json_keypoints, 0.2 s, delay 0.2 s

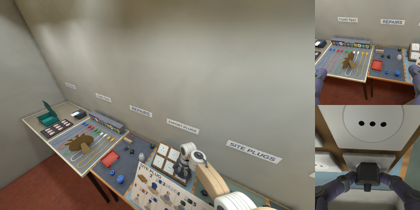R 400 -189 74, -7 6 -100, -58 -82 0, 31, tips 0 -24 145, 0 24 146. L 261 535 554, 80 -33 -50, -38 -92 -1, 126, tips 0 75 146, 0 -74 147. Base. Camera 98 -4 805, 84 -9 -54, -11 -99 0
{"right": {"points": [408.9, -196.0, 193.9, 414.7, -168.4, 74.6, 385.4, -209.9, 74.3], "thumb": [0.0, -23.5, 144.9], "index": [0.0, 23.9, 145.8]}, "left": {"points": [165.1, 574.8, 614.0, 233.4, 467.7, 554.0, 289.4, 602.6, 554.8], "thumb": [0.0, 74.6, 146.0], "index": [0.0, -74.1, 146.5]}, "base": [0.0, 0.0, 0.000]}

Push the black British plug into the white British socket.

{"right": {"points": [393.9, -206.7, 235.5, 408.7, -173.8, 117.4, 373.6, -221.0, 114.5], "thumb": [0.0, -28.5, 144.9], "index": [0.0, 28.6, 145.8]}, "left": {"points": [169.4, 573.9, 614.2, 237.4, 466.8, 553.8, 293.5, 601.7, 554.5]}, "base": [0.4, -0.3, 0.000]}
